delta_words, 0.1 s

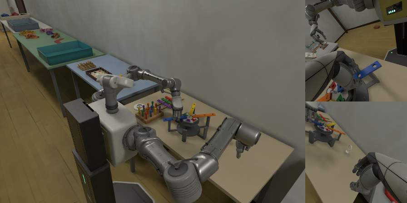R 413 734 719, 1 100 1, 51 -1 86, 28, tips 15 29 134, 26 73 135, 7 73 135, -11 43 71. L 148 834 1151, 0 100 -1, -18 1 98, 19, tips 16 -33 134, 26 -68 136, 7 -69 135, -12 -46 61. Base. Camera 952, 0 52 85, 100 1 0

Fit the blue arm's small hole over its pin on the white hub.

R right 0 tipaway 0 open 1t500500500i500500500m500500500r500500500 L down 2 away 2 close 15t499494498i500504499m500502500r501501501 B500500500
